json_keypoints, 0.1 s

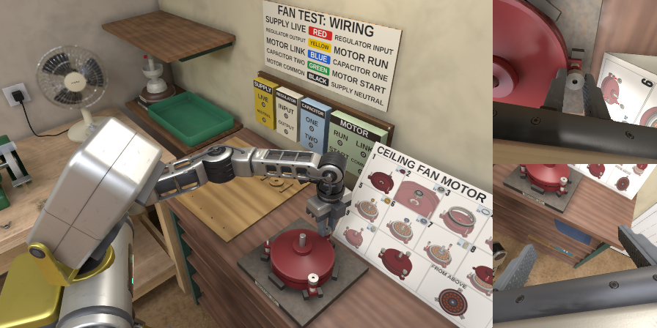R 269 -259 263, 66 46 -59, 74 -52 42, 110. L 592 107 86, 0 0 -100, 95 30 0, 23. Base. Camera 267 -515 831, 15 78 -60, 97 -24 -7
{"right": {"points": [189.8, -315.1, 333.7, 220.5, -225.6, 235.4, 317.2, -293.1, 290.0]}, "left": {"points": [591.4, 106.5, 206.1, 612.2, 113.1, 86.1, 571.2, 100.3, 86.0]}, "base": [0.0, 0.0, 0.000]}

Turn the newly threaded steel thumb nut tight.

{"left": {"points": [591.3, 106.7, 206.1, 601.6, 105.2, 86.2, 581.8, 108.3, 86.1]}}
